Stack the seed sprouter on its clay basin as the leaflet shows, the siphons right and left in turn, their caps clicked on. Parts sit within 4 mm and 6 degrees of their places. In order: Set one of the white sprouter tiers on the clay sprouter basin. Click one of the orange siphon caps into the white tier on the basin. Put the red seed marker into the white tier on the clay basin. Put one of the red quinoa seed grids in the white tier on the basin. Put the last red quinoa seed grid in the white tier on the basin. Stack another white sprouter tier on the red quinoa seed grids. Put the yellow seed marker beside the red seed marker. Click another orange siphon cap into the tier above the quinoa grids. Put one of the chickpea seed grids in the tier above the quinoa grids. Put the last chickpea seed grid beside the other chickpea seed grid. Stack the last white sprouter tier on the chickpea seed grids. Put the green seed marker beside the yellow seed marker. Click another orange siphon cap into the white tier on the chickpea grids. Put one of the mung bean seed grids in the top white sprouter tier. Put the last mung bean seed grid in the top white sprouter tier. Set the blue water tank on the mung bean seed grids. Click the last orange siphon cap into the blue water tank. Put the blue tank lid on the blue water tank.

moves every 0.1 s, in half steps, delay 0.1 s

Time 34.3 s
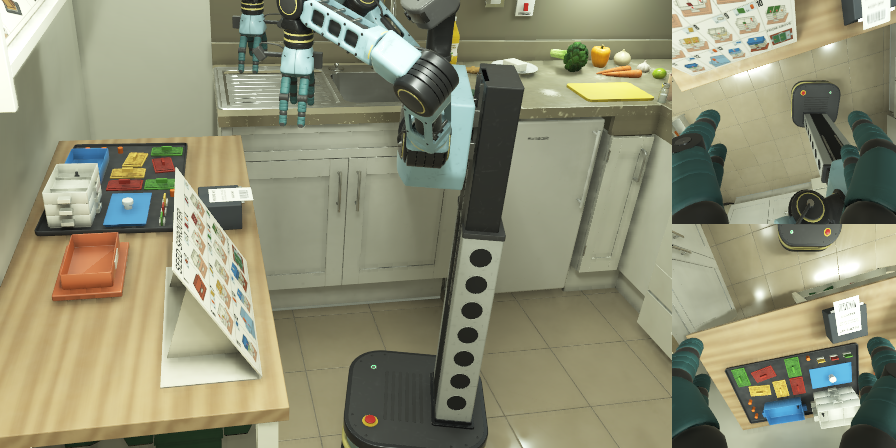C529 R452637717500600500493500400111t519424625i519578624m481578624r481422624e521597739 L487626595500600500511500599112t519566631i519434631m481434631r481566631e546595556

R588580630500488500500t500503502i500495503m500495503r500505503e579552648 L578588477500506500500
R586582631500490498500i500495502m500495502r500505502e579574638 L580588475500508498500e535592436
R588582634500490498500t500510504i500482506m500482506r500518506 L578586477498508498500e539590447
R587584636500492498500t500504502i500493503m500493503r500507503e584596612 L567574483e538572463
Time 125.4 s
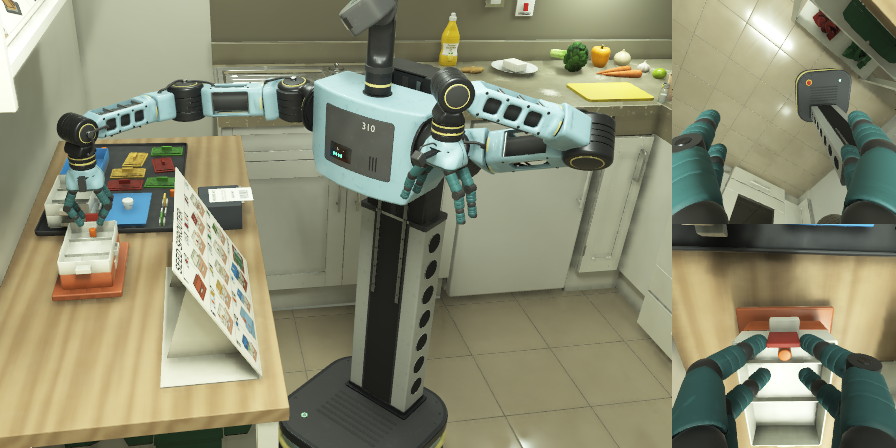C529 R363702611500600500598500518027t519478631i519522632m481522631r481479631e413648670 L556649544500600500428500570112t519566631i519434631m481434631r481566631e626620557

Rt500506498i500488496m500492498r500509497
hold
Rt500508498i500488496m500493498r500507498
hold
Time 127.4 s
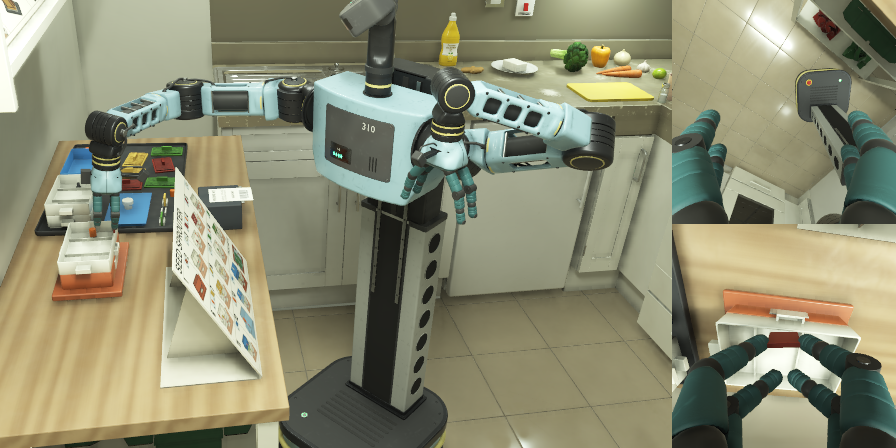C529 R378695595488599497526500403025t519479631i519521631m481511628r481491628e413647668 L556649544500600500428500570112t519566631i519434631m481434631r481566631e626620557

hold
R502508502
hold
hold
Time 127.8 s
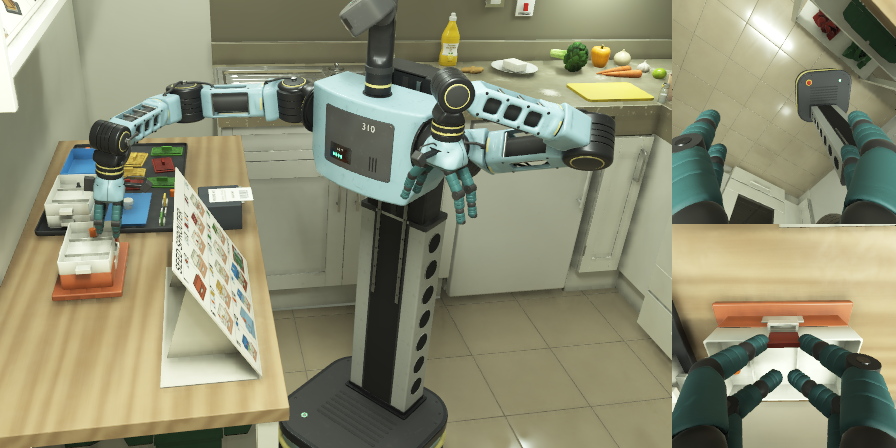C529 R379699594487599497518500402025t519479631i519521631m481511628r481491628e413649668 L556649544500600500428500570112t519566631i519434631m481434631r481566631e626620557

hold
hold
R500502502
R498508502
R496512503
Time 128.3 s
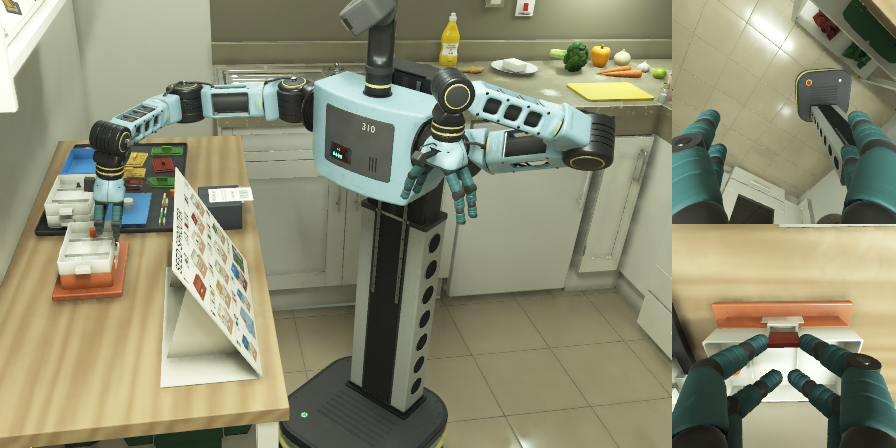C529 R379700594487599497518500402025t519479631i519521631m481511628r481491628e413649668 L556649544500600500428500570112t519566631i519434631m481434631r481566631e626620557

R496514501
R496514501
R496514501502500500500
R498514502
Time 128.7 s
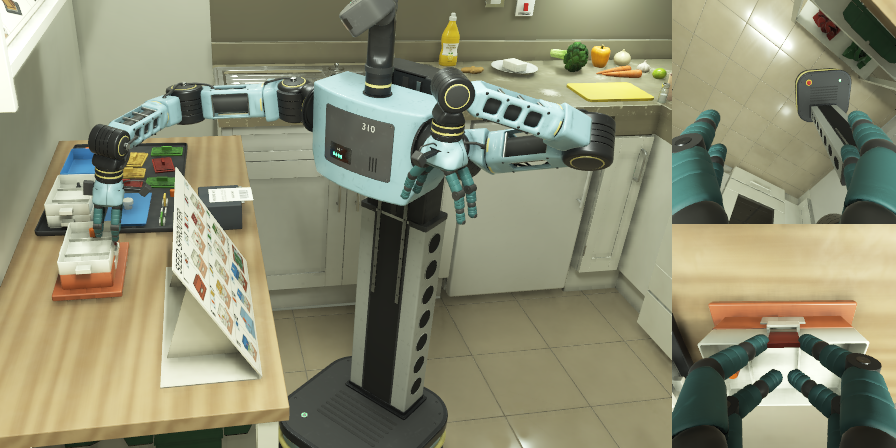C529 R378702594488599497518500402025t519479631i519521631m481511628r481491628e413649667 L556649544500600500428500570112t519566631i519434631m481434631r481566631e626620557

R500514502
R500514502
R500514502
R500514502
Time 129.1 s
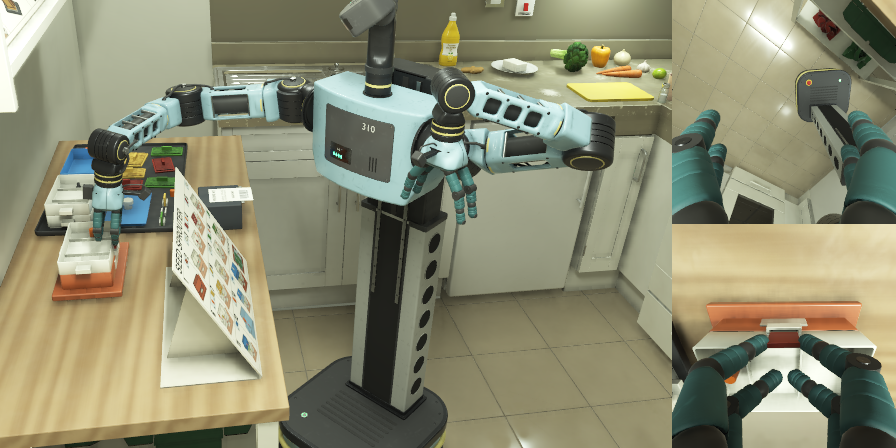C529 R378704594488599498518500402025t519479631i519521631m481511628r481491628e413650667 L556649544500600500428500570112t519566631i519434631m481434631r481566631e626620557

R500514502
hold
hold
hold
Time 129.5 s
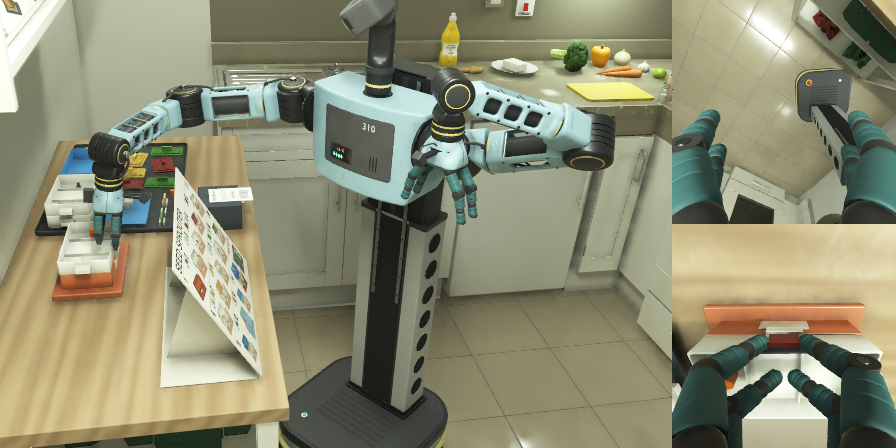C529 R378706594488599498518501402025t519479631i519521631m481511628r481491628e413651667 L556649544500600500428500570112t519566631i519434631m481434631r481566631e626620557

Rt500506499i500491498m500502501r500498501
Rt500504499i500494499m500505502r500495502
hold
Rt500503499i500495499m500502501r500498501
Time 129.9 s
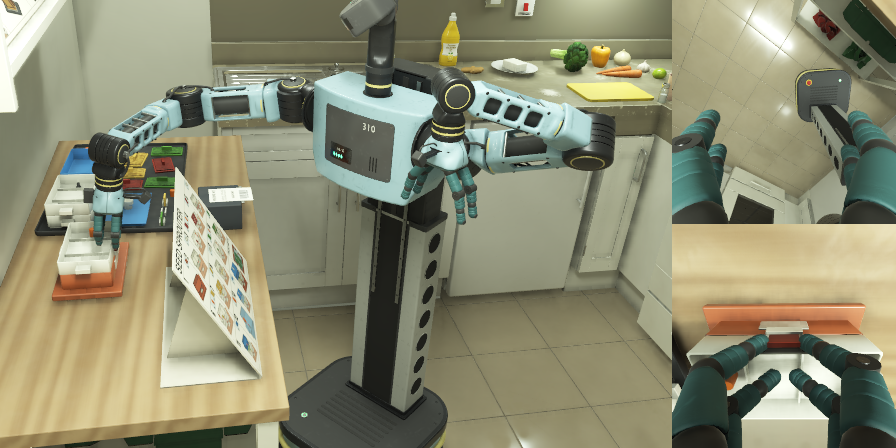C529 R378706594488599498518500402026t519479631i519521631m481514629r481488629e413651667 L556649544500600500428500570112t519566631i519434631m481434631r481566631e626620557

Rt500501499i500498499m500499499r500501499
Rt500499500i500501500m500498499r500502499
Rt500497500i500503500m500501499r500499499
Rt500495501i500505500m500504500r500496500
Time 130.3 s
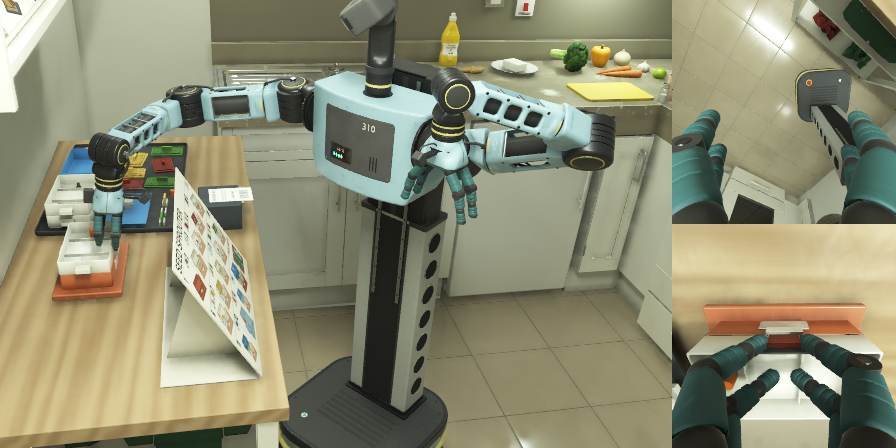C529 R378706594488599498518500402028t519478631i519522632m481514629r481488629e413651667 L556649544500600500428500570112t519566631i519434631m481434631r481566631e626620557

Rt500492500i500508499m500511501r500488501
Rt500492500i500508500m500511502r500488502
Ri500507499r500490501
Ri500505500m500505501r500494501
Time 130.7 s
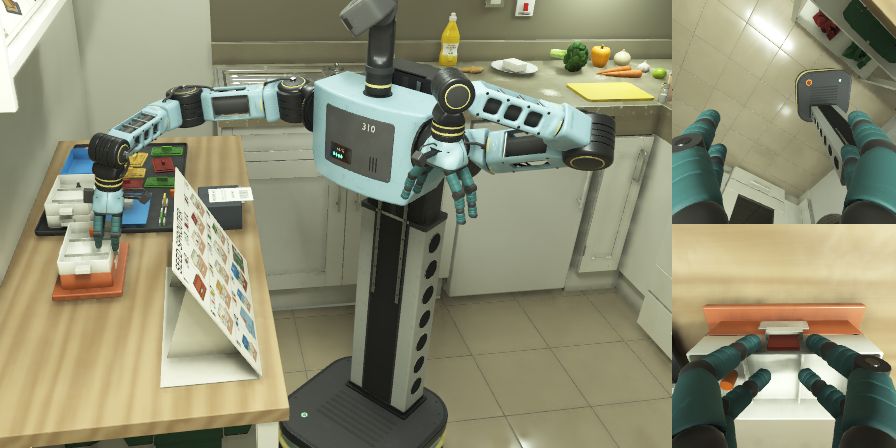C529 R378707594488599498518500402042t519470631i519529631m481523630r481478630e413651667 L556649544500600500428500570112t519566631i519434631m481434631r481566631e626620557

hold
Rt500501499i500498500m500499500r500501500
Rt500506499i500492499m500493499r500507499
Rt500508499i500489498m500490498r500510498
Ri500490498r500508498
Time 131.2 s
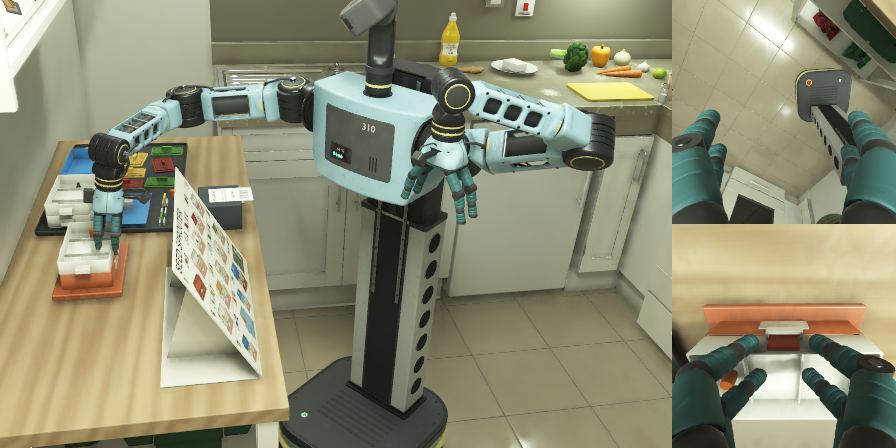C529 R378707594488599498518500402042t519471631i519529631m481524631r481476630e413651667 L556649544500600500428500570112t519566631i519434631m481434631r481566631e626620557

Rt500503500i500495500m500500499r500499500
Ri500499501m500504501
Rt500498500i500502501m500506501r500494501
Rt500496501i500505501m500508502r500493502
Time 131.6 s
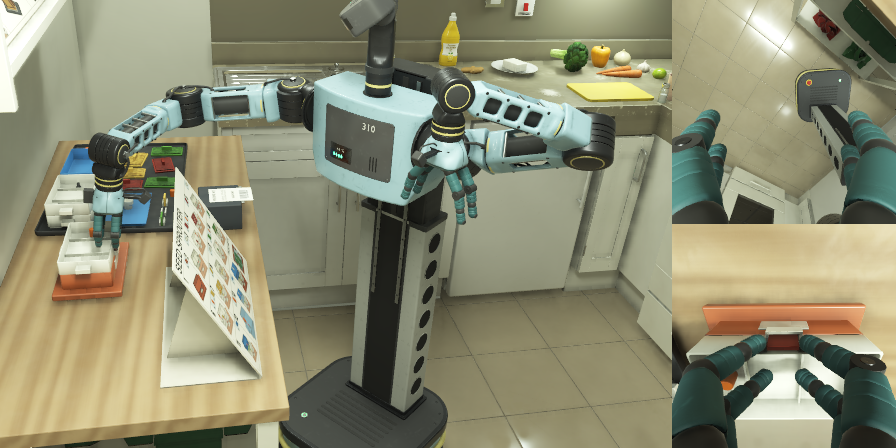C529 R378706594488599498518500402029t519476630i519522630m481520630r481480630e413651667 L556649544500600500428500570112t519566631i519434631m481434631r481566631e626620557

Rt500494501i500508501m500508501r500492501
Rm500507501r500493501
Rt500496500i500507500m500504500
Ri500505500
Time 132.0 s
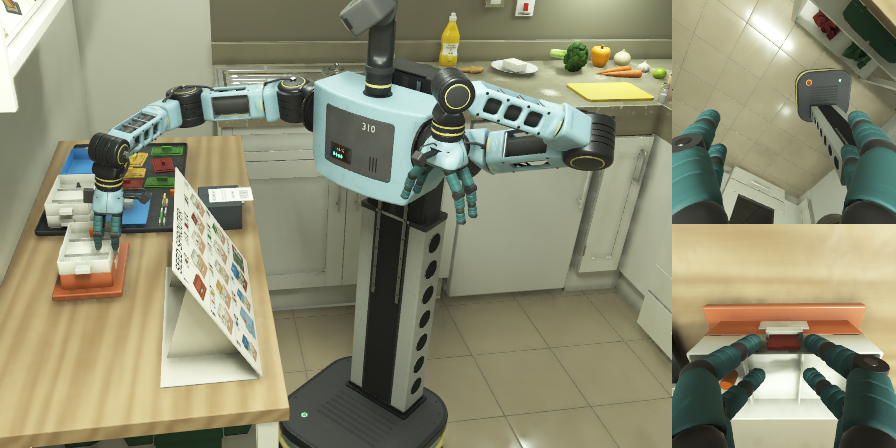C529 R378706594488599498518500402039t519471631i519527631m481528631r481472631e413651667 L556649544500600500428500570112t519566631i519434631m481434631r481566631e626620557

Ri500505500r500499500
hold
hold
R502480502
R501462504t500503500i500497501m500497500r500503500
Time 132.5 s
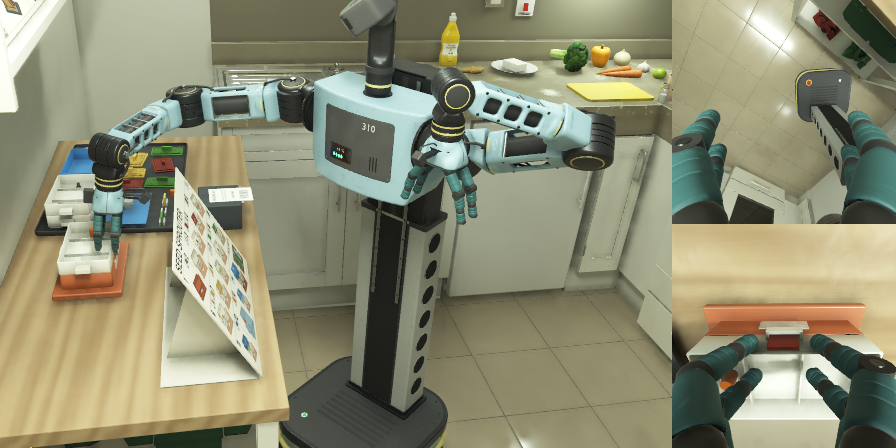C529 R378707594488599498518500402046t519470631i519532631m481530631r481470631e413651667 L556649544500600500428500570112t519566631i519434631m481434631r481566631e626620557

R500442522i500495499m500495499r500506499
R498438547500498500500t500507499i500489498m500489498r500511498
R497456592t500507499i500489498m500489498r500511498
R494482631500496498500t499500500i500500501m500502501r500497501
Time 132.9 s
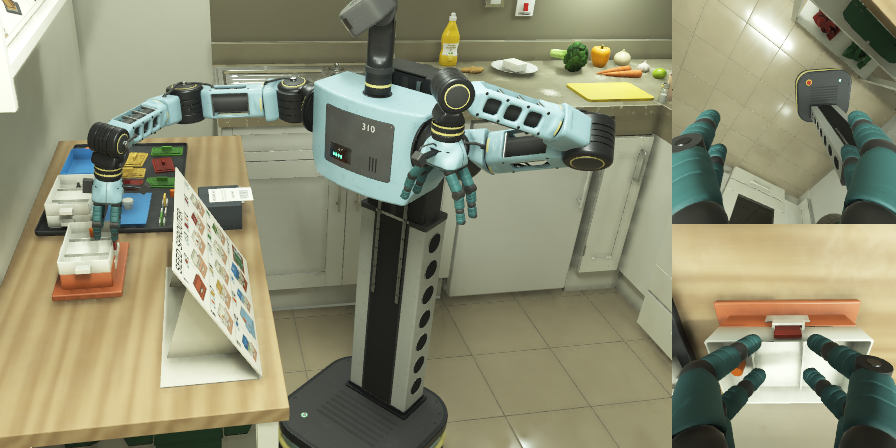C529 R378700597488599498518500402038t519473631i519527630m481525630r481475630e413649669 L556649544500600500428500570112t519566631i519434631m481434631r481566631e626620557

R493504659500494498500t500497500
R493516674500494498500r500493501
R494520680500494498500t500498500
R494520682
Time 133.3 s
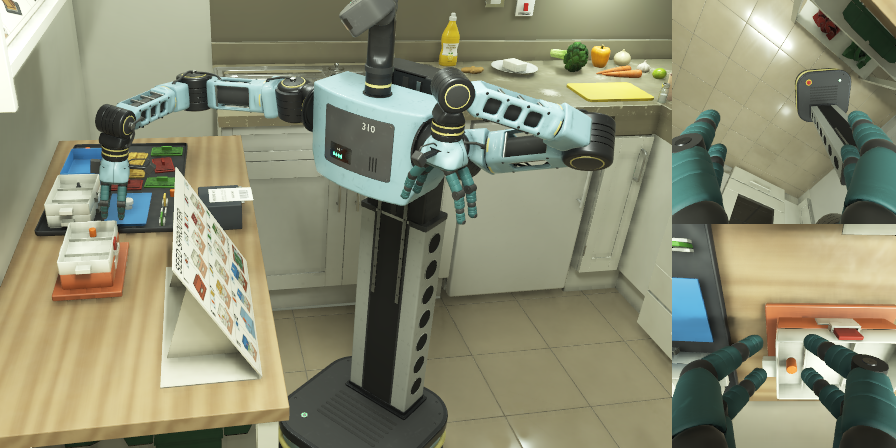C529 R376698618488599497521500402036t519473631i519526631m481526631r481474631e416647689 L556649544500600500428500570112t519566631i519434631m481434631r481566631e626620557

R494520682502494500500
R494520682
R494520680502494500500e580478598
R492520680502494498500
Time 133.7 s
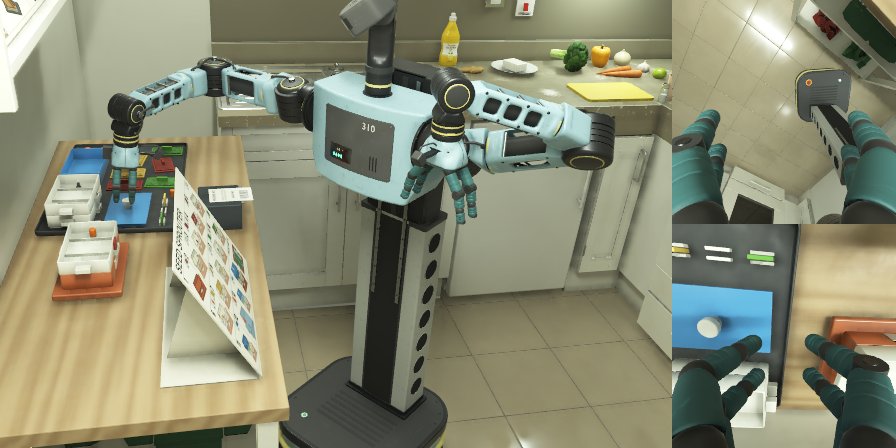C529 R375702645488599496524499403038t518473631i519527631m481527631r481473631e427643709 L556649544500600500428500570112t519566631i519434631m481434631r481566631e626620557

R494520678
R494520680502496500500
R494520680500496500500
R494520680500494500500e564490542
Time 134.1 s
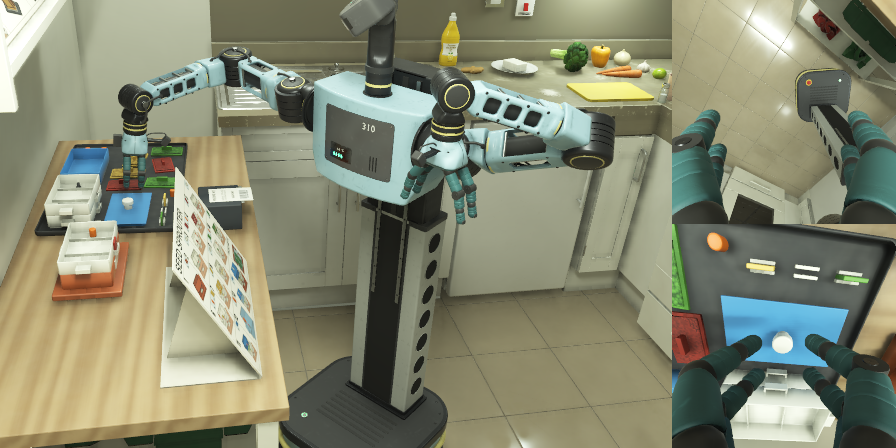C529 R373705673489599496527499404038t518473631i519527631m481527631r481473631e439640722 L556649544500600500428500570112t519566631i519434631m481434631r481566631e626620557

R494520678500494500500e554500533
R494520678502494500500
R494520678
R494520680502496502500
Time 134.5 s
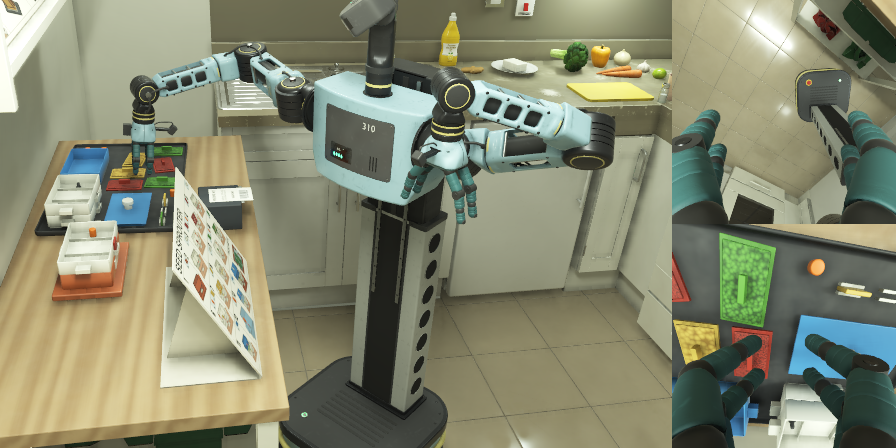C529 R372708700489599495530498405038t518473631i519527631m481527631r481473631e449639728 L556649544500600500428500570112t519566631i519434631m481434631r481566631e626620557

R493518676502494502500
R494518667e496520501
R495514639502496502500
R497510604
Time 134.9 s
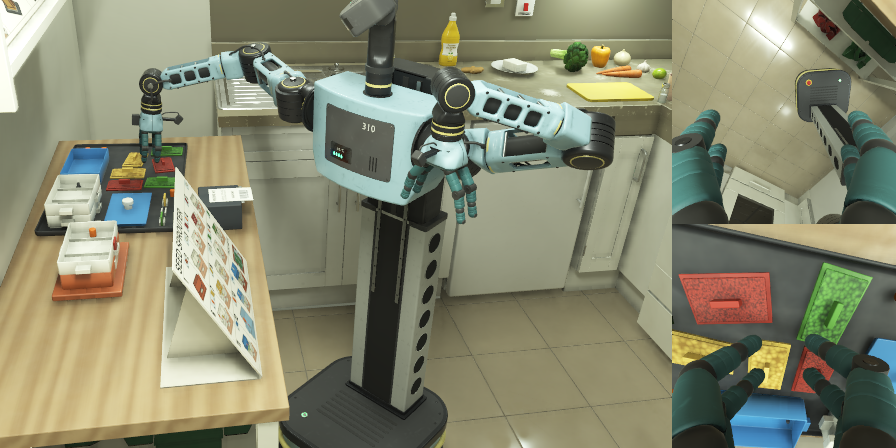C529 R370712728489599495533498405038t518473631i519527631m481527631r481473631e451640729 L556649544500600500428500570112t519566631i519434631m481434631r481566631e626620557

R498506561
R499502531
hold
R500498502502498500500
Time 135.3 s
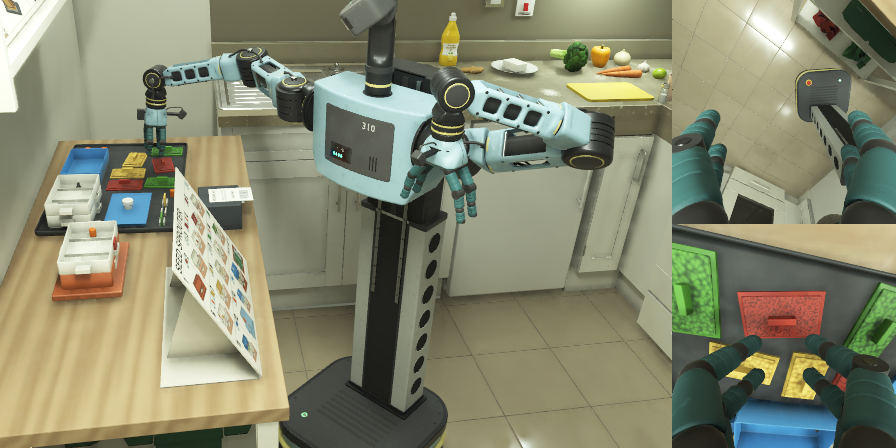C529 R370713741489599495533499406038t518473631i519527631m481527631r481473631e449643728 L556649544500600500428500570112t519566631i519434631m481434631r481566631e626620557

hold
hold
hold
R504512499500502500500
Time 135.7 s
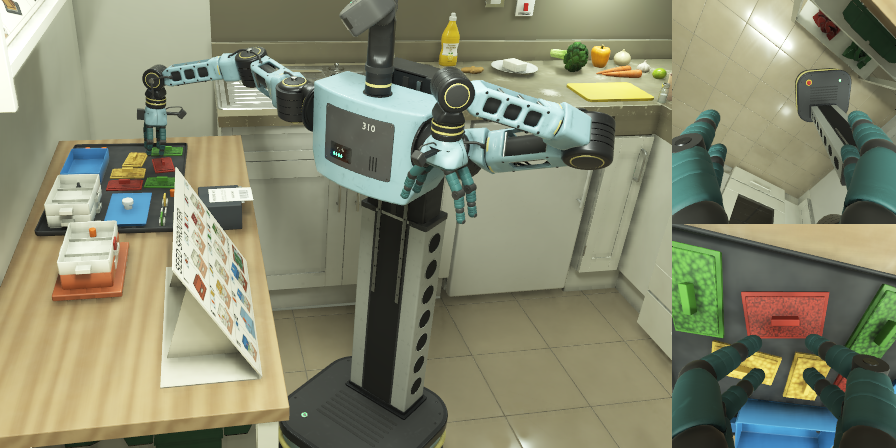C529 R370713742489599495534499406038t518473631i519527631m481527631r481473631e449643728 L556649544500600500428500570112t519566631i519434631m481434631r481566631e626620557

R508524499
R508534499
R508536499500502502500
R506536499
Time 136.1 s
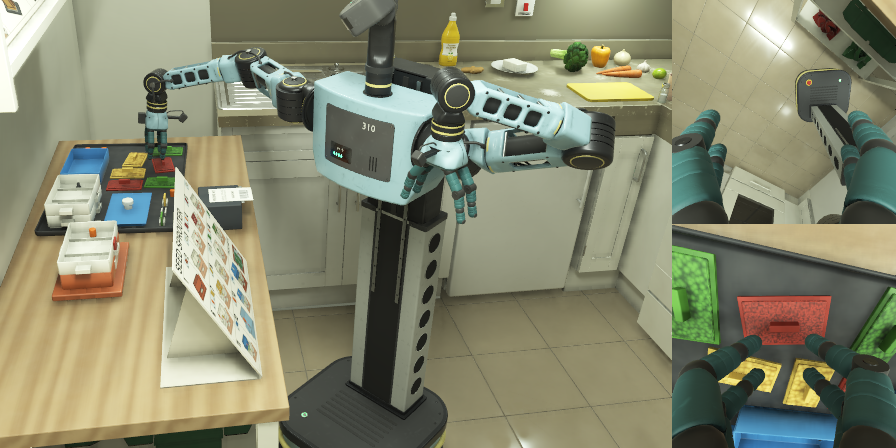C529 R370717741489599495533499406038t518473631i519527631m481527631r481473631e449643728 L556649544500600500428500570112t519566631i519434631m481434631r481566631e626620557

R504532499
hold
hold
R502502500
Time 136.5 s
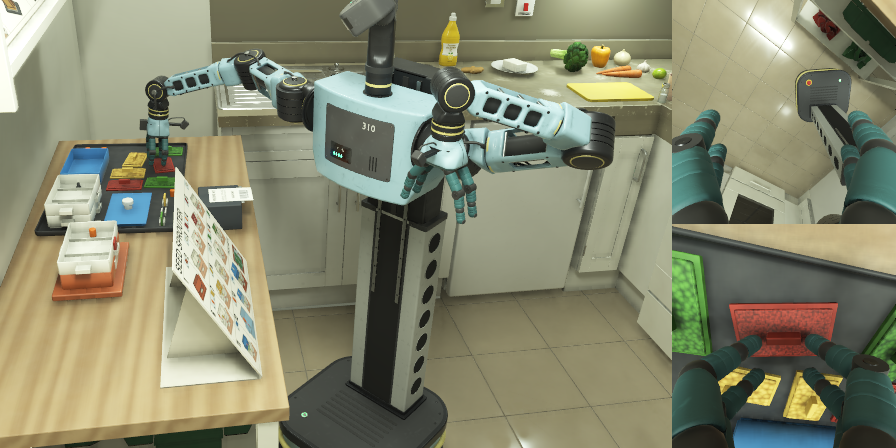C529 R371722741488599496533500406038t518473631i519527631m481527631r481473631e449644728 L556649544500600500428500570112t519566631i519434631m481434631r481566631e626620557

Rt500504501i500495500m500495500r500505500
hold
Rt500504500i500495500m500495500
Rt500506500i500495500m500495500r500505500
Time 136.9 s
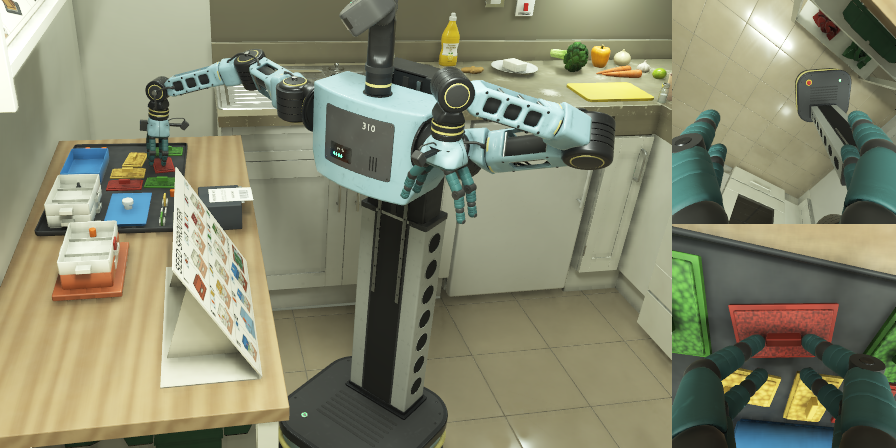C529 R371722742488599496533500406031t518476631i519523631m481523631r481477631e449645728 L556649544500600500428500570112t519566631i519434631m481434631r481566631e626620557

Ri500499500
Rt500503499i500495499m500496499r500503499
Rt500505498i500489497m500493498r500506498
Rt500507497i500484494m500489495r500511496
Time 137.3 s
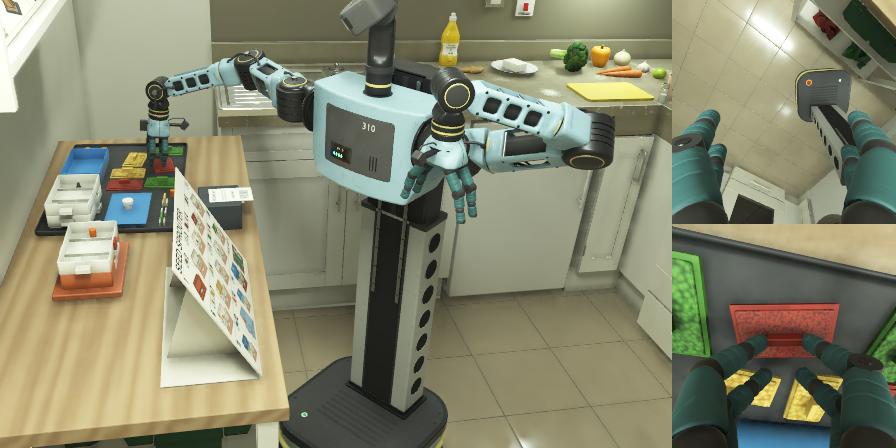C529 R371722742488599496533500406028t518478631i519523632m481518631r481481630e449645728 L556649544500600500428500570112t519566631i519434631m481434631r481566631e626620557

Rt500508497i500485495r500509497
Rt500510497i500484495m500492497r500508498
Ri500485495m500496499r500504499
hold
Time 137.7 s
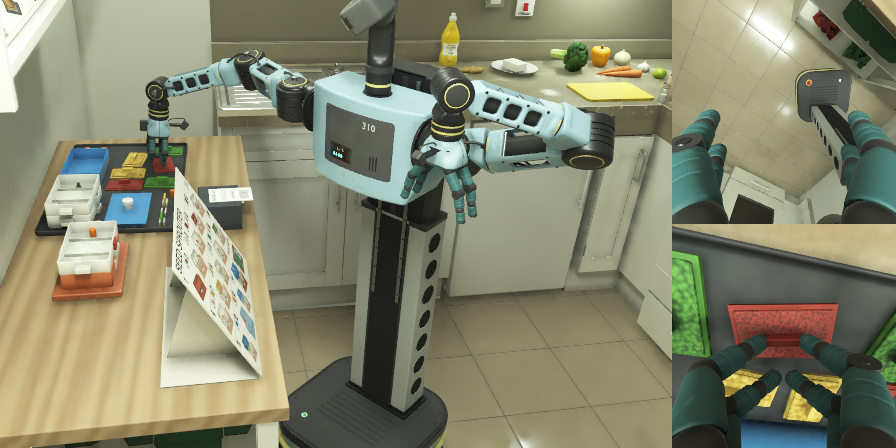C529 R371722742488599496533500406027t518478631i519521631m481508627r481491627e449645728 L556649544500600500428500570112t519566631i519434631m481434631r481566631e626620557

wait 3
R502498498
hold
hold
R502498498
hold
hold
R502480498
R501462492500498500500
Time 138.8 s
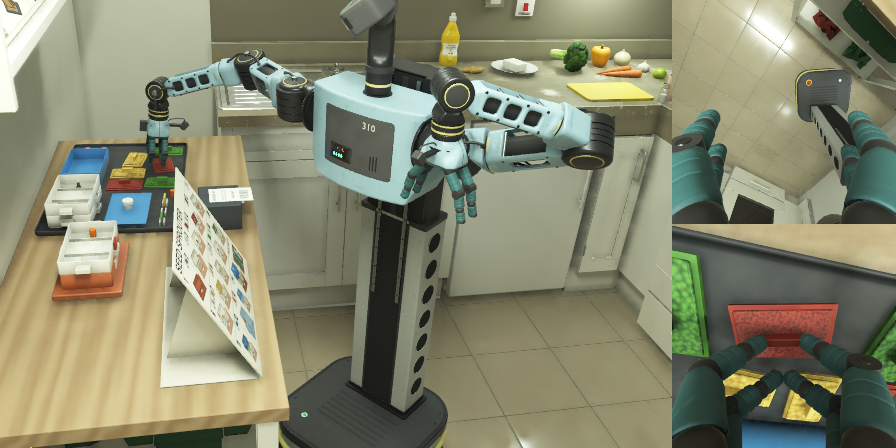C529 R371722741488599496533500406027t518478631i519521631m481507627r481492627e449645728 L556649544500600500428500570112t519566631i519434631m481434631r481566631e626620557

R501450457500488500500
R500450417500478500500e515484508
R499454372500466500500e511484504
R496460346500458500500e498488498
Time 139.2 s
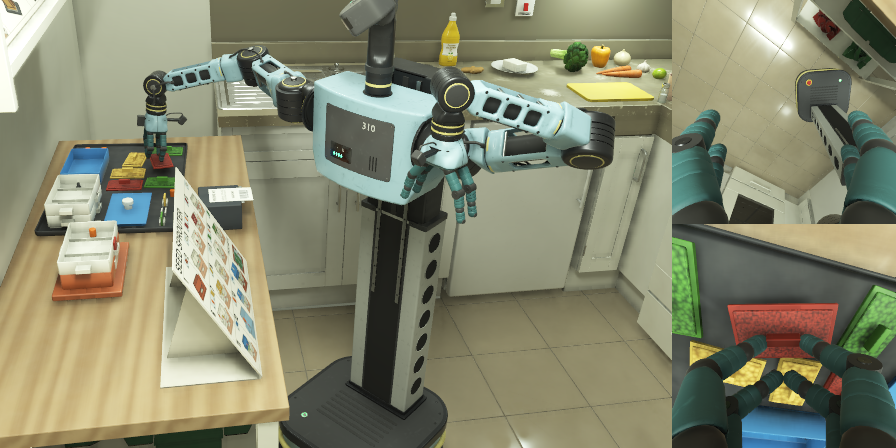C529 R371715734489599495539500408027t518478631i519521631m481507627r481492627e450642729 L556649544500600500428500570112t519566631i519434631m481434631r481566631e626620557

R498464332500454498500e486492492
R497466328500452498500e475494486
R499466326500452498500e464498480
R496466324500452500500e455502473
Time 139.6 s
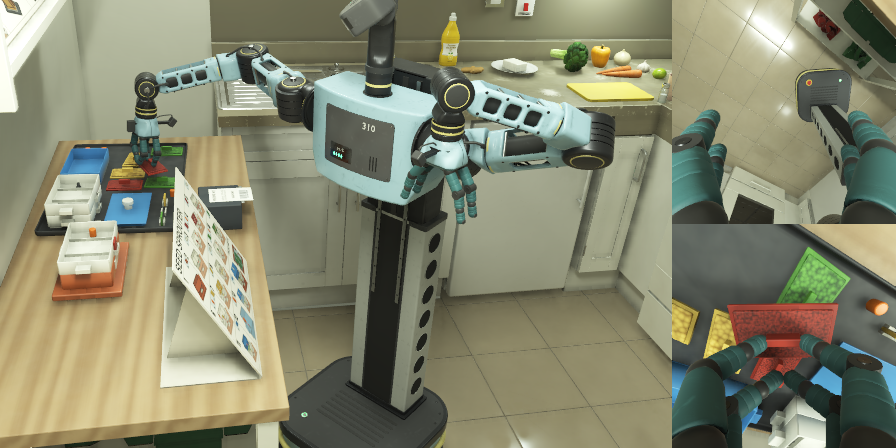C529 R370710709490599493560500420027t518478631i519521631m481507627r481492627e449640728 L556649544500600500428500570112t519566631i519434631m481434631r481566631e626620557

R498468324498452500500e446510467
R498470324498452500500
R498470324498452498500
R499472326498452498500
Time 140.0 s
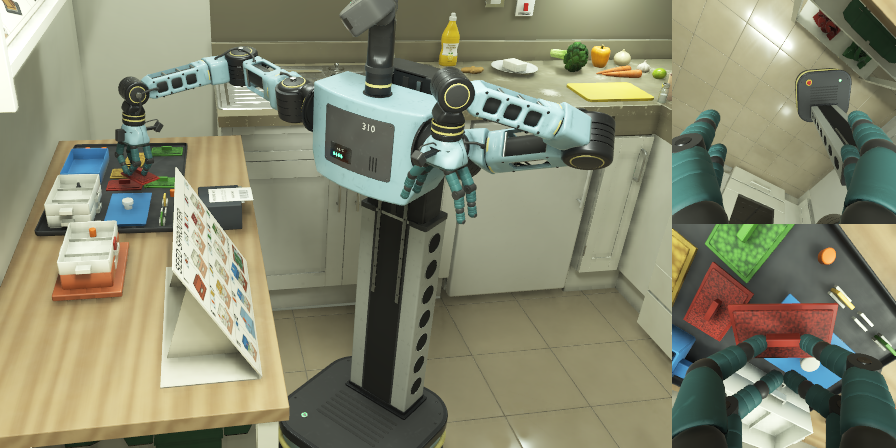C529 R369705682493599491578500437027t518478631i519521631m481507627r481492627e442641724 L556649544500600500428500570112t519566631i519434631m481434631r481566631e626620557

R499472326500452500500
R499472326498452500500
R498472324498452500500
R499472326498452500500
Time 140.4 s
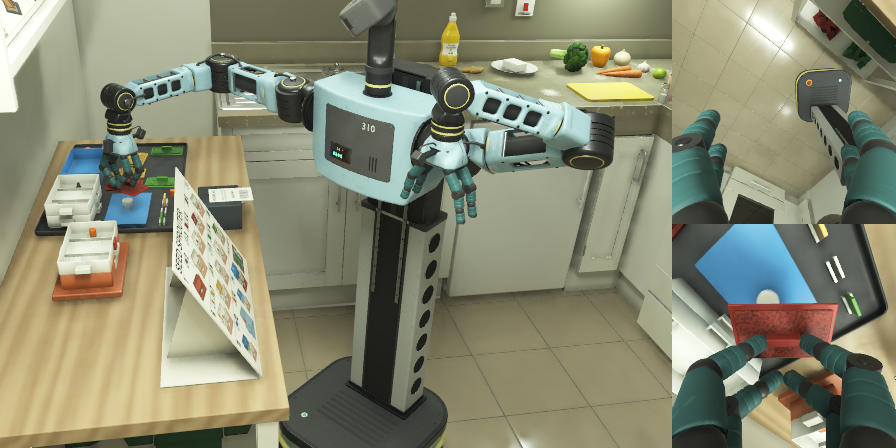C529 R369701655496599490591500459027t518478631i519521631m481507627r481492627e430643713 L556649544500600500428500570112t519566631i519434631m481434631r481566631e626620557

R499472326498452500500
R499474326498454500500
R498478324500454500500e446504359
R498484324500454502500
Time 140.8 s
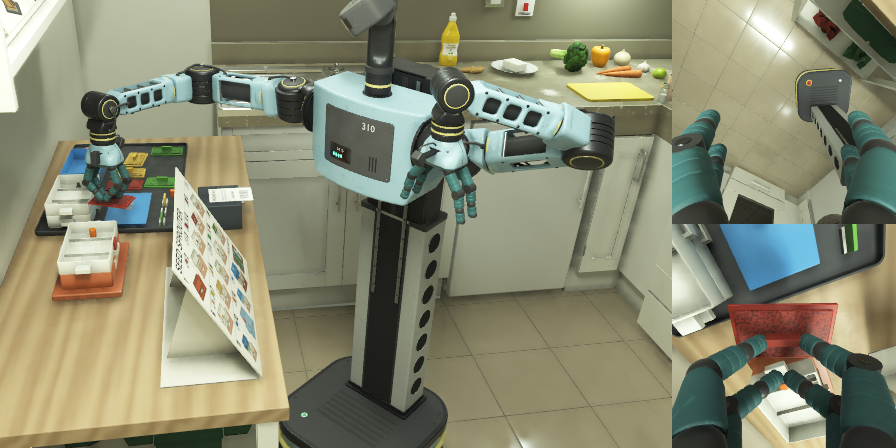C529 R368697628499599489599499484027t518478631i519521631m481507627r481492627e419646695 L556649544500600500428500570112t519566631i519434631m481434631r481566631e626620557

R499490328500452502500
R498498336498454502500
R499502364498462502500
R501504398498472502500
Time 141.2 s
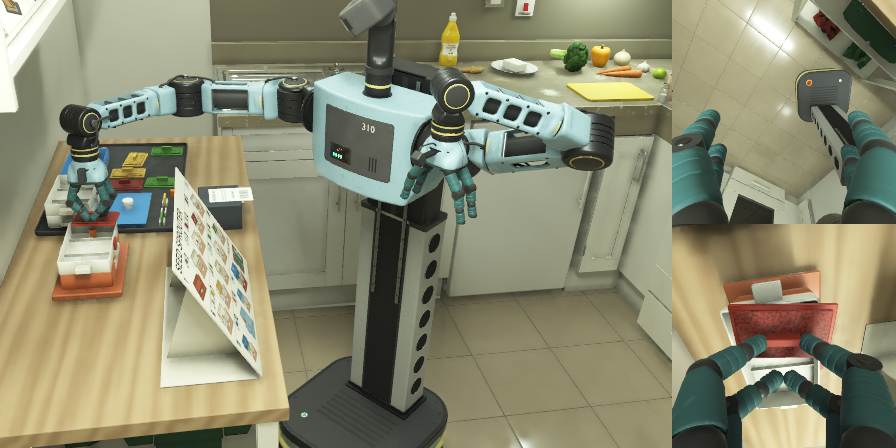C529 R367696601503599489600498509027t518478631i519521631m481507627r481492627e413646671 L556649544500600500428500570112t519566631i519434631m481434631r481566631e626620557

R502502441
hold
R501500492
hold
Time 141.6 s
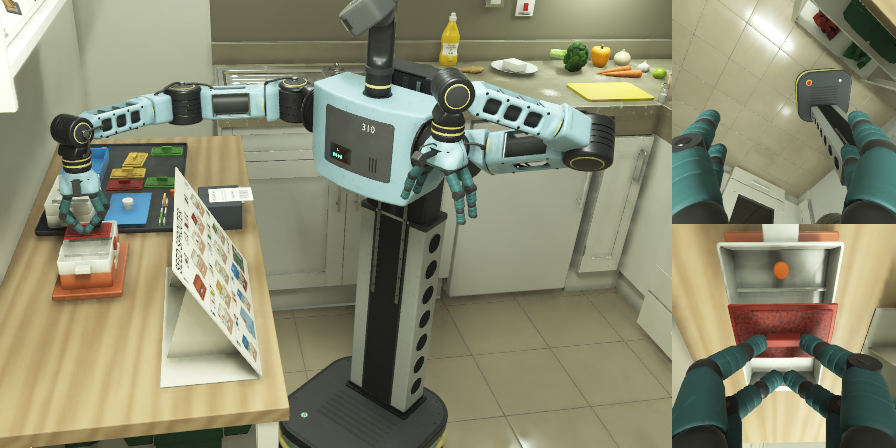C529 R368697591503599489598499518027t518478631i519521631m481507627r481492627e413646657 L556649544500600500428500570112t519566631i519434631m481434631r481566631e626620557

hold
hold
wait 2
R501498504
hold
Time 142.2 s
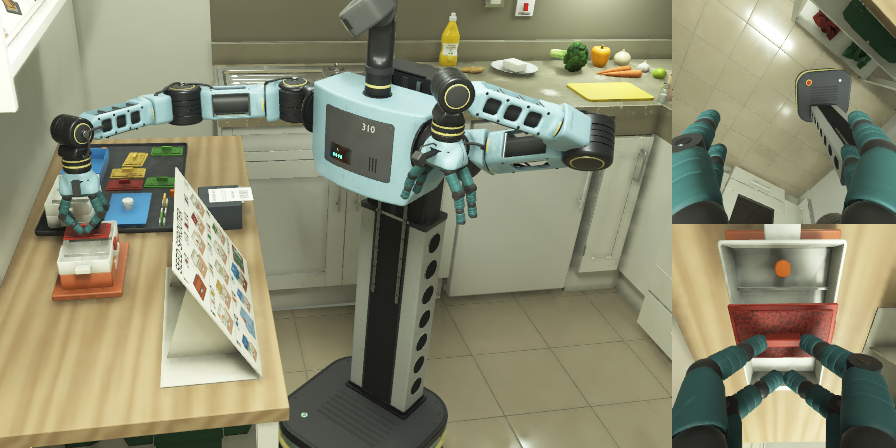C529 R368697591503599489598499518027t518478631i519521631m481507627r481492627e414646657 L556649544500600500428500570112t519566631i519434631m481434631r481566631e626620557

R501498504
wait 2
R503508504498500500500
R503520506496500501500
R501532506
